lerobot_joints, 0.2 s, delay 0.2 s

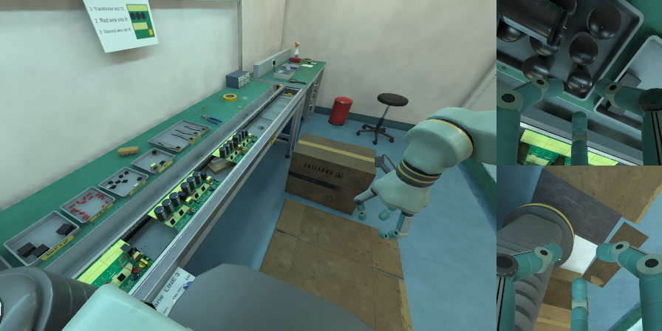R joints 123 31 -128 112 -88 76 -38, 416 -164 279, 0 0 -100, -13 -99 0, 42, tips 0 -29 146, 25 14 147, -25 15 147. L joints 96 127 -99 78 -126 104 -26, -27 755 167, 0 0 -100, 57 82 0, 39, tips 0 28 147, 24 -14 147, -24 -14 147. Torso joints 356. Base. Head 22 42. Camera 57 34 674, 71 28 -65, 38 -93 1
{"right_j1.pos": 123.3, "right_j2.pos": 31.1, "right_j3.pos": -128.2, "right_j4.pos": 111.8, "right_j5.pos": -88.4, "right_j6.pos": 75.6, "right_j7.pos": -38.3, "right_grip.pos": 29, "right_thumb_x.pos": 0.0, "right_thumb_y.pos": -29.0, "right_thumb_z.pos": 146.5, "right_index_x.pos": 25.3, "right_index_y.pos": 14.2, "right_index_z.pos": 146.8, "right_middle_x.pos": -24.8, "right_middle_y.pos": 14.6, "right_middle_z.pos": 146.8, "left_j1.pos": 95.5, "left_j2.pos": 126.9, "left_j3.pos": -98.9, "left_j4.pos": 78.0, "left_j5.pos": -126.4, "left_j6.pos": 104.2, "left_j7.pos": -26.2, "left_grip.pos": 27, "left_thumb_x.pos": 0.0, "left_thumb_y.pos": 27.7, "left_thumb_z.pos": 146.7, "left_index_x.pos": 23.6, "left_index_y.pos": -13.7, "left_index_z.pos": 146.5, "left_middle_x.pos": -24.0, "left_middle_y.pos": -13.6, "left_middle_z.pos": 146.8, "t1.pos": 355.6, "forward.pos": 0.0, "left.pos": 0.0, "turn_left.pos": 0.0, "pan.pos": 22.1, "tilt.pos": 42.1}

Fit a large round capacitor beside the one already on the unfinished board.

{"right_j1.pos": 123.2, "right_j2.pos": 31.1, "right_j3.pos": -128.2, "right_j4.pos": 111.8, "right_j5.pos": -88.4, "right_j6.pos": 75.5, "right_j7.pos": -38.3, "right_grip.pos": 29, "right_thumb_x.pos": 0.0, "right_thumb_y.pos": -29.0, "right_thumb_z.pos": 146.4, "right_index_x.pos": 24.6, "right_index_y.pos": 14.5, "right_index_z.pos": 146.7, "right_middle_x.pos": -24.8, "right_middle_y.pos": 14.7, "right_middle_z.pos": 146.7, "left_j1.pos": 93.2, "left_j2.pos": 125.5, "left_j3.pos": -99.3, "left_j4.pos": 74.3, "left_j5.pos": -122.8, "left_j6.pos": 101.4, "left_j7.pos": -42.1, "left_grip.pos": 28, "left_thumb_x.pos": 0.0, "left_thumb_y.pos": 27.7, "left_thumb_z.pos": 146.7, "left_index_x.pos": 23.9, "left_index_y.pos": -13.8, "left_index_z.pos": 146.6, "left_middle_x.pos": -24.4, "left_middle_y.pos": -13.7, "left_middle_z.pos": 146.9, "t1.pos": 356.0, "forward.pos": 0.0, "left.pos": -0.1, "turn_left.pos": 0.0, "pan.pos": 22.0, "tilt.pos": 42.1}
